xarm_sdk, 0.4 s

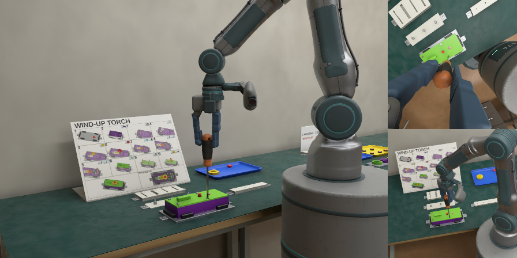R 306 224 1022, 1 -1 -100, -82 -57 -1, 32. Base. Camera -553 1026 1245, 76 -64 -15, -65 -76 -2
arm.set_servo_cartesian([306.1, 223.8, 1022.3, -179.5, -0.7, -55.3])
arm.set_gripper_position(300)
base.move(0.0, 0.0, 0.0)

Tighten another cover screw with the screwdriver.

arm.set_servo_cartesian([304.6, 227.8, 1022.0, -179.9, -0.8, -66.5])
arm.set_gripper_position(210)
base.move(0.1, -0.1, 0.0)
